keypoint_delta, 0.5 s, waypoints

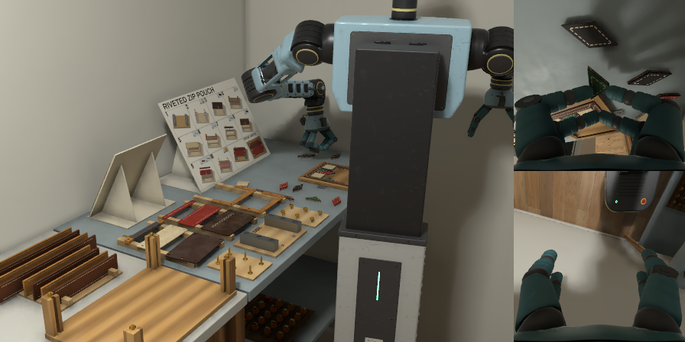R 695 544 1754, 0 100 0, -96 0 27, 112, tips 19 -66 131, 19 66 131, -19 66 131, -19 -66 131. L 218 705 2037, 14 97 -22, 86 0 52, 14, tips 19 15 109, 19 -15 109, -19 -6 108, -19 6 108. Base. Camera 739, 0 35 94, 100 0 0

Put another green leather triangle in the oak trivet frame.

R500500500500500500500500500t500500500i500500500m500500500r500500500 L541500473438500471457500519t500496498i500507495m500504497r500496497 B500500500
